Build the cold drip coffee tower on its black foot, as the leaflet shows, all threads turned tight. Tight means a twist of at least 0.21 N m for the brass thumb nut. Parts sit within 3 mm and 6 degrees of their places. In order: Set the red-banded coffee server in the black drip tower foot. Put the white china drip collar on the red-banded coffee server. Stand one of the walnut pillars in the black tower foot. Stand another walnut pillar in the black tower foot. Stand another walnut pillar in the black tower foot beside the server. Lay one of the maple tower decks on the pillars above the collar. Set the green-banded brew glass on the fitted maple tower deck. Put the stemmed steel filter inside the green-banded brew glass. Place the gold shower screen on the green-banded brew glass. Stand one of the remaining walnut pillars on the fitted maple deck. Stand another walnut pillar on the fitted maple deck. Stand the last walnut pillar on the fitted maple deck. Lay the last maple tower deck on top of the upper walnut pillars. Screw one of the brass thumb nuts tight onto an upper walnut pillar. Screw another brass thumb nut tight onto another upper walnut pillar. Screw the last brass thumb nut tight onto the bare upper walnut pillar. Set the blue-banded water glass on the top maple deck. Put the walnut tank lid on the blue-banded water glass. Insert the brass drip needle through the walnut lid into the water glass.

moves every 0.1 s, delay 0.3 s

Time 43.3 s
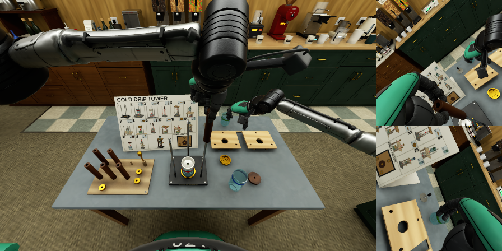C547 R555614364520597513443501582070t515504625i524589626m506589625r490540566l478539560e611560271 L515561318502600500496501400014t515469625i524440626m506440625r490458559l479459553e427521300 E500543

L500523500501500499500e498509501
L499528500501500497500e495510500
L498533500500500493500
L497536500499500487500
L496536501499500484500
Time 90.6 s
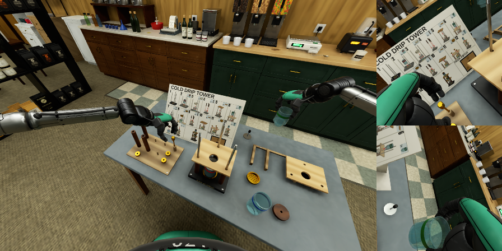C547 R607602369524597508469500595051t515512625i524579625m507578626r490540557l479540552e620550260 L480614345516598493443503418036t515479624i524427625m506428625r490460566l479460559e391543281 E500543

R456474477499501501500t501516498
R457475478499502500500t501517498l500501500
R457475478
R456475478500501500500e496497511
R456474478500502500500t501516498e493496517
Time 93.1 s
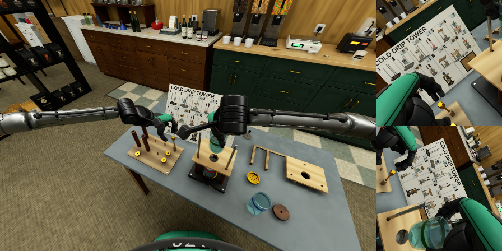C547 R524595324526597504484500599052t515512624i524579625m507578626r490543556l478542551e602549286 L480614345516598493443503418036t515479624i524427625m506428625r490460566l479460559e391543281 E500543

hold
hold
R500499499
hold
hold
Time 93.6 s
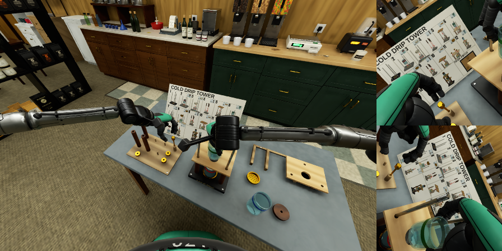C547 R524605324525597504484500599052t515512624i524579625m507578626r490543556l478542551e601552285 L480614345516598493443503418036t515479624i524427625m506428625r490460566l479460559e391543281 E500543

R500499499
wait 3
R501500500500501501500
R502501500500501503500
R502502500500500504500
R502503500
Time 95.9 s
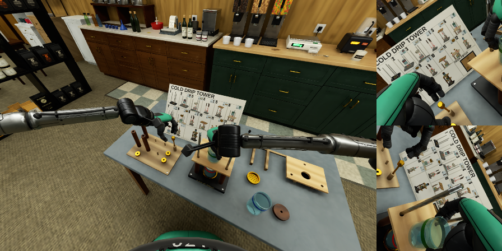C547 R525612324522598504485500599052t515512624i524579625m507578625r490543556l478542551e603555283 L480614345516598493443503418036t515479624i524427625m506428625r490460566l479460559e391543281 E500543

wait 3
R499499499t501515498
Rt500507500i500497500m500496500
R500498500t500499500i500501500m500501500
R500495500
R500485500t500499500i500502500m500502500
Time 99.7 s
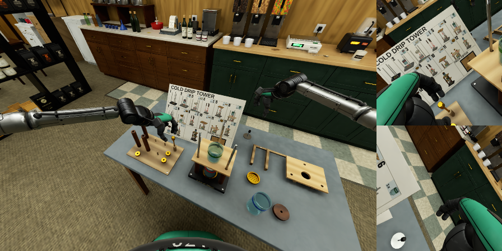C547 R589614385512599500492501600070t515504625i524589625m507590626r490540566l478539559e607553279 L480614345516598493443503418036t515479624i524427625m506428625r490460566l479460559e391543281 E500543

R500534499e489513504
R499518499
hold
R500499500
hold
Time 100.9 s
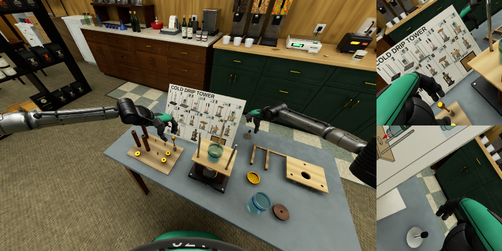C547 R589641385512599501492501600070t515504625i524589625m507590626r490540566l478539559e600563282 L480614345516598493443503418036t515479624i524427625m506428625r490460566l479460559e391543281 E500543

Rt500496500i498505500m499485495
Rt500490500i495511500m498465480
Rt500486499i494514499m499459463
Rt500488498i494511498m501471459
Ri496505498
hold
Rm500499494
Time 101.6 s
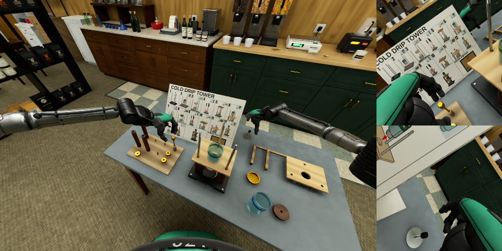C547 R589641385512599501492500600069t515493624i518603625m505550597r490540566l478539559e600563282 L480614345516598493443503418036t515479624i524427625m506428625r490460566l479460559e391543281 E500543

Rm500500496
hold
Rt500502501i500498501
R500502500t500512502i500487502m500500499
R500505500t500517502i500482502
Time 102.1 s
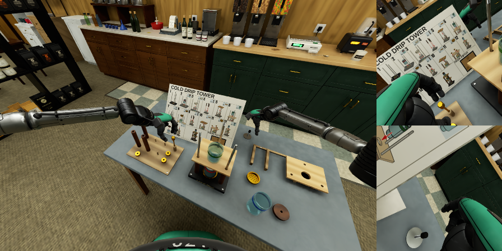C547 R589641385512599501492500600072t515488623i516606623m506544575r490540566l478539559e600563282 L480614345516598493443503418036t515479624i524427625m506428625r490460566l479460559e391543281 E500543

R500509500501500500500
R500512499t500510500i500489500
R500513499t500509500i500489500
R500513500t500511500i500488500
R500511500t500510500i500488500
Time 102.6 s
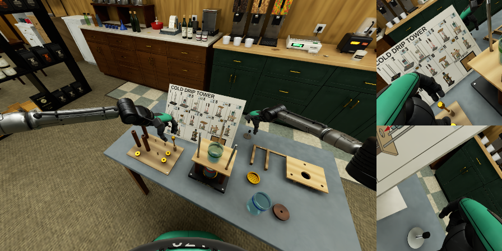C547 R589644385512599501492500600047t515505625i516588626m506544574r490540566l478539559e599564282 L480614345516598493443503418036t515479624i524427625m506428625r490460566l479460559e391543281 E500543

R500509500t500509500i500489500
R500506500t500508500i500495500
Rt500499499
Rt500506498i500492498m500500499r500500499l501500499
Rt500503500i499498500m500500501r500500501l501500500
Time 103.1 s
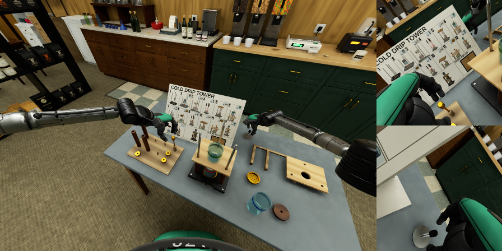C547 R589650385512599501492500600024t515518625i516571626m506544574r490540566l478539559e596567283 L480614345516598493443503418036t515479624i524427625m506428625r490460566l479460559e391543281 E500543

Rt500504500m500500501r500500501
Rt500500501i500502501m500500501r500500501
R501500499500500501500t500504499i501494499m500500499r500500499l500500499
Rt500505500i500494500m500500499r500500499l500500501
R500501500m500501500
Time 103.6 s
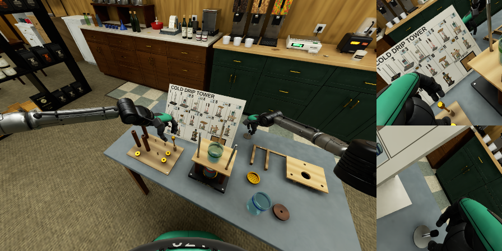C547 R588650385512599501492500600017t515524624i515568626m506543574r490540566l479539559e595567283 L480614345516598493443503418036t515479624i524427625m506428625r490460566l479460559e391543281 E500543

R500501500t500503500i500496500m500500501l500500501
R500501500t500504500i501494500
R500500500500501500500t500504500
Ri500496500
Rt500504500
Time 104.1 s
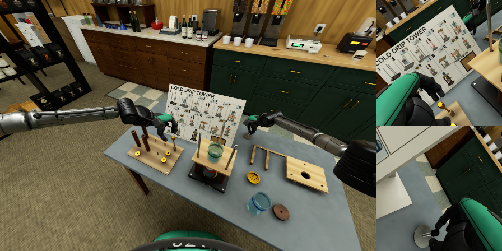C547 R589651385511599501492500600009t515528624i516561625m506544574r490540566l479539560e595568283 L480614345516598493443503418036t515479624i524427625m506428625r490460566l479460559e391543281 E500543

Rt499500500
Rt500504499i501494498m500500498l500500499
Rt500506498i501492497m500500497r500500497l501500497
Rt501507498m500500497
Rt501508498i501493498m500500497r500500497l501500497
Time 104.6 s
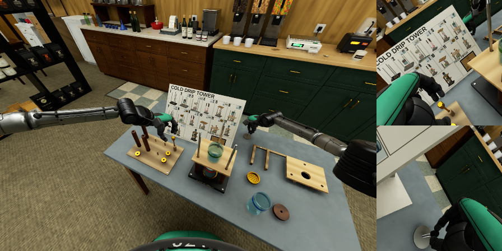C547 R589651385511599501492500600004t515532625i516557626m506544575r490540566l479539560e595568283 L480614345516598493443503418036t515479624i524427625m506428625r490460566l479460559e391543281 E500543

Rm500500497r500500497l500500497
R500492499m500500497
R500478499m500500497r500500497l500500498
R500463500
R499452499500499500500m500500497r500501498l500501498
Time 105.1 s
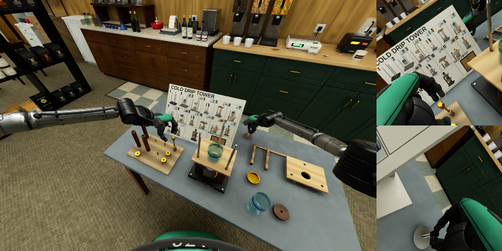C547 R588651385511599501492500600003t515532624i516556625m506544570r490540561l479539555e595568283 L480614345516598493443503418036t515479624i524427625m506428625r490460566l479460559e391543281 E500543

R498446498e521476492
R496445496499498500500e518476492
R494445494499497500500m500501498r500501499l500501499e516478492
R492445493500496500500e514480492
R489448490499495501500e513481490
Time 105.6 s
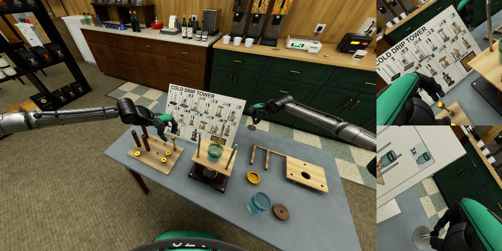C547 R588628384512599502491499600003t515532624i516556625m506544566r490541559l479540553e604559280 L480614345516598493443503418036t515479624i524427625m506428625r490460566l479460559e391543281 E500543

R486448487499494501500
R482451483499492500500
R477454479499490500500
R472460474499487500500
R468468470500485500500
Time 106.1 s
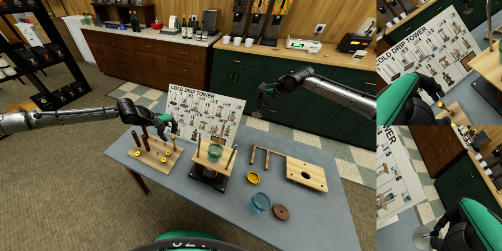C547 R583599378512599503482499598003t515532624i516556625m506545564r490542558l478541552e612549275 L480614345516598493443503418036t515479624i524427625m506428625r490460566l479460559e391543281 E500543

R465473467500483501500
R463475466499483501500
R463476466499483501500
R462477466499482500500
R463477466499482500500e501491499
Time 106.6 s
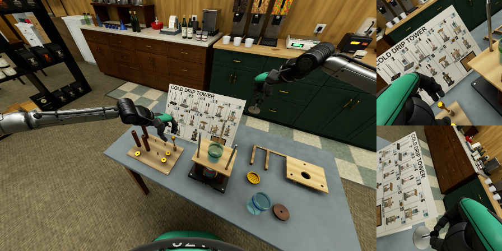C547 R567581363511599506457499590003t515532624i516556625m506545564r490542558l478541552e617543268 L480614345516598493443503418036t515479624i524427625m506428625r490460566l479460559e391543281 E500543

R462477466499483500500
R462477466499483501500
R462477466499482501500
R463484466499482500500
R463496466499483500500
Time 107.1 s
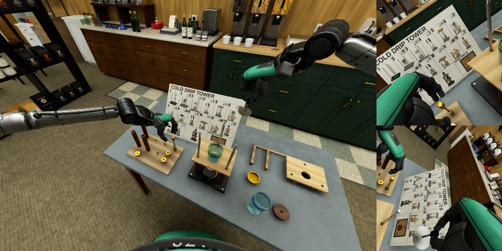C547 R547568344509599509431500573003t515532624i516556625m506545564r490542558l478541552e619539266 L480614345516598493443503418036t515479624i524427625m506428625r490460566l479460559e391543281 E500543

R467513470499485501500
R474532477499488501500
R483546485500492501500
R490552491500495500500e502513495
R496548495
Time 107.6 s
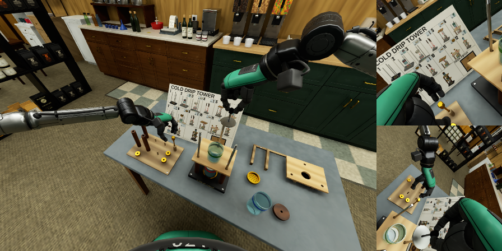C547 R529567327506599511413500549003t515532624i516556625m506545564r490542558l478541552e617539269 L480614345516598493443503418036t515479624i524427625m506428625r490460566l479460559e392543281 E500543

R498539498
R499527499500500501500
R500512500
hold
hold
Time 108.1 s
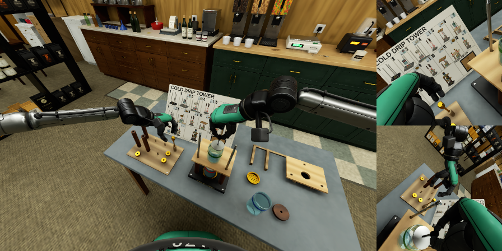C547 R524592323505599511410500543003t515532624i516556625m506545564r490542558l478541552e617546267 L480614345516598493443503418036t515479624i524427625m506428625r490460566l479460559e391543281 E500543

hold
R499499500
R498500501
R498502501
R499503501
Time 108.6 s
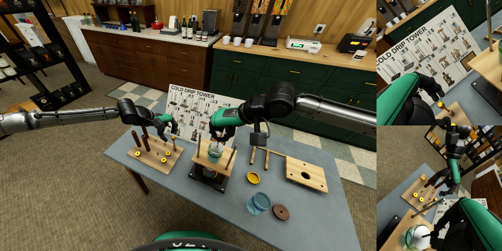C547 R524594323504599511410499543003t515532624i516556625m506545564r490542558l478541552e618548267 L480614345516598493443503418036t515479624i524427625m506428625r490460566l479460559e391543281 E500543

R500504500
R500505499
R500505499
R500504500
R500503500
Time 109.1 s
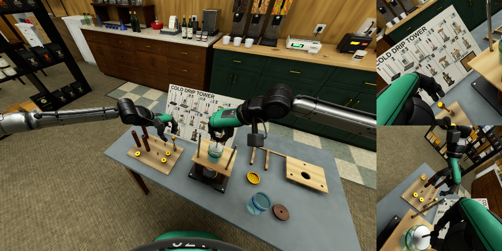C547 R524595324504599511410499543003t515532624i516556625m506545564r490542558l478541552e617548267 L480614345516598493443503418036t515479624i524427625m506428625r490460566l479460559e391543281 E500543

hold
hold
hold
R500507500
R500515501
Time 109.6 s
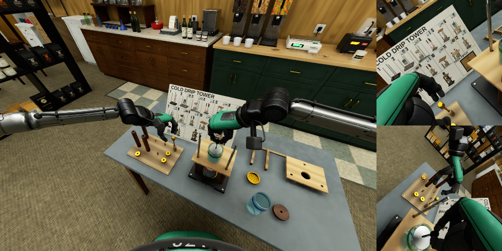C547 R524597324504599511410499543003t515532624i516556625m506545564r490542558l478541552e617549267 L480614345516598493443503418036t515479624i524427625m506428625r490460566l479460559e391543281 E500543

R500520501
R500521500
R500519500
R500516500
R500510499
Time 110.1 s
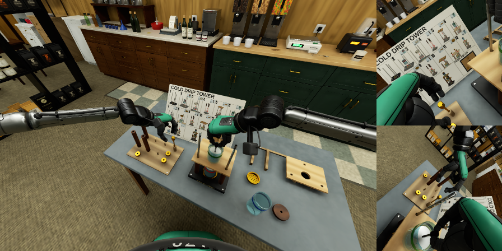C547 R524604324504599511410499543003t515532624i516556625m506545564r490542558l478541552e617551267 L480614345516598493443503418036t515479624i524427625m506428625r490460566l479460559e391543281 E500543

hold
Rt502508498i501494498r499501499
hold
Rt502506499i501495499
Rt500502500i500498500r501500500
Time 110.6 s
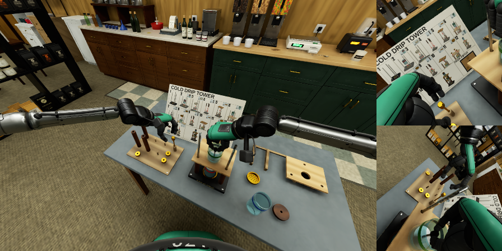C547 R524610324504599511410499543003t515532624i516556625m506545564r490542558l478541552e616553267 L480614345516598493443503418036t515479624i524427625m506428625r490460566l479460559e391543281 E500543

R500498500t499499500i500500499r501499501
Rt499498500i500501500
Rt500498499i500502499
hold
Ri499504500m500500502r500500502l500500502
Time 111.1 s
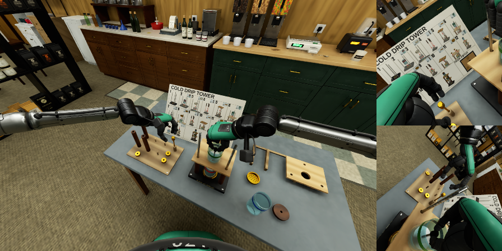C547 R524609324504599511410499543005t515531625i516557626m506545564r491542558l478541552e616553267 L480614345516598493443503418036t515479624i524427625m506428625r490460566l479460559e391543281 E500543

R500498500t500502500l500499504
R500486500m500500502
R500472500i500503500m500500502r499500502
R501459500i500501500m500500502r499500503l501499502
R502452500m500498505r499500503l501499503e502481503
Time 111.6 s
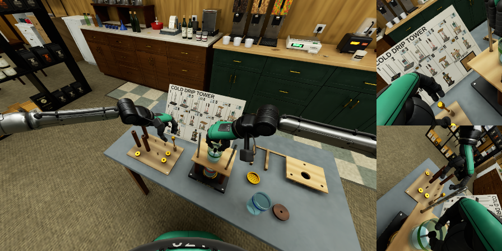C547 R524608324504599511410499543007t515531624i515560625m507545566r491541560l478540555e616553267 L480614345516598493443503418036t515479624i524427625m506428625r490460566l479460559e391543281 E500543

R505449499500502499500m500499505r500500502
R508452498500504499500m500499504r500500502
R514467497501506499500r500500502l500500501
R521486497501509499500m500500502
R526509496501511499500
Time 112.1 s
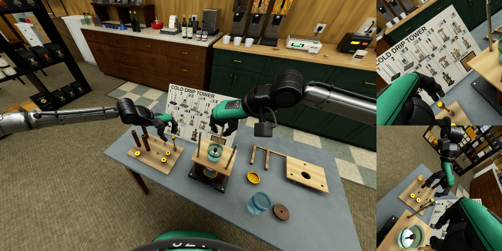C547 R525584324505599512411500545006t515532624i516562626m507543572r490541563l479539559e618545267 L480614345516598493443503418036t515479624i524427625m506428625r490460566l479460559e391543281 E500543

R529529496501512499500r500499501
R530540496502513499500
R529543496502513498500
R528544495502512498500
R528543496502512498500
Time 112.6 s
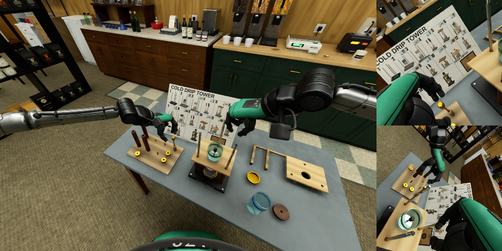C547 R538586322509599512421500561006t515532624i516562626m507543574r490541565l478539559e623542257 L480614345516598493443503418036t515479624i524427625m506428625r490460566l479460559e391543281 E500543

R528543496502512498500
R528543496501512498500
R528544496501512498500
R528544496501512498500
R527543496502512498500
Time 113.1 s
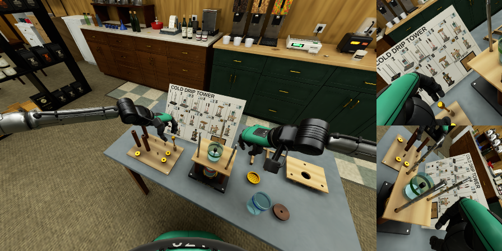C547 R554610320515598512437500578006t515532624i516562626m507543574r490540566l478539559e626543244 L480614345516598493443503418036t515479624i524427625m506428625r490460566l479460559e391543281 E500543

R527543497502512497500
R525545497501511497500
R522545497501510498500
R516539498501507499500
R509530499500504499500e496511509
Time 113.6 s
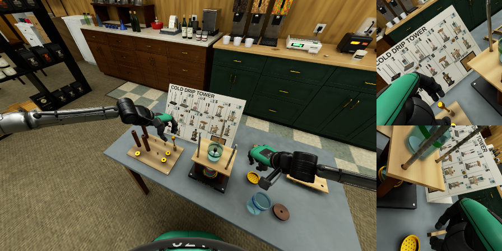C547 R569634318521597510456500590006t515532624i516562626m507543574r490540566l478539559e627546242 L480614345516598493443503418036t515479624i524427625m506428625r490460566l479460559e391543281 E500543

R503516499
R500504500
hold
R500499500
hold
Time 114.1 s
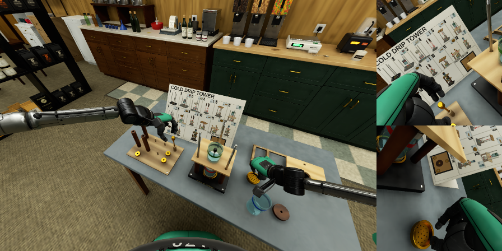C547 R574650317523597508465501594006t515532624i516562626m507543574r490540566l478539559e625552246 L480614345516598493443503418036t515479624i524427625m506428625r490460566l479460559e391543281 E500543

Rt499495501i500506501m499500504
Rt499482503i501519502m499501519
Rt500467502i503532501m497528544
Rt501465499i506533499m499552546
Rt501473496i506523497m501554529
Ri505513497m502538508
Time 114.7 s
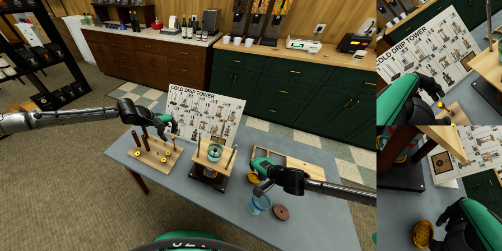C547 R574650317524597508465501594022t514521626i516574627m506543587r490540566l478539559e625553246 L480614345516598493443503418036t515479624i524427625m506428625r490460566l479460559e391543281 E500543

Rt500493498m502518499
Rm501508499
Ri501503499
hold
R500503500t500504501i500496500m500495500
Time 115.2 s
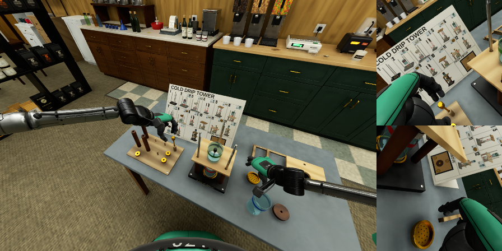C547 R574650317524597508465501594096t515488623i523603625m506604625r490540566l478539559e625553246 L480614345516598493443503418036t515479624i524427625m506428625r490460566l479460559e391543281 E500543

R500512500501500500500t500505501i500495500
R500519500t500505501i500496500m500495500
R500522500t500506501i501501499m500495500
R501518500i501503498m500495500
R500509499i500504498
Rt500503500i500507498
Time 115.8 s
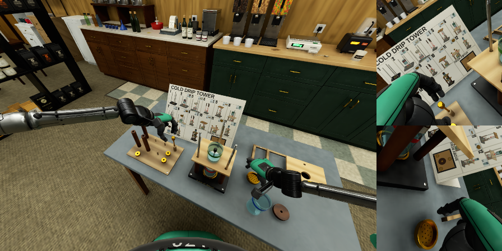C547 R574655317524597509465500594091t515492624i523596627m506601625r490540566l478539559e624555247 L480614345516598493443503418036t515479624i524427625m506428625r490460566l479460559e391543281 E500543

Rt499500500i500508498
Rt500500499i501504498
Rt500504500i500496499m500496500
R500501500t500510500i500491499m500490500
Rt500512500i500490499m500488500
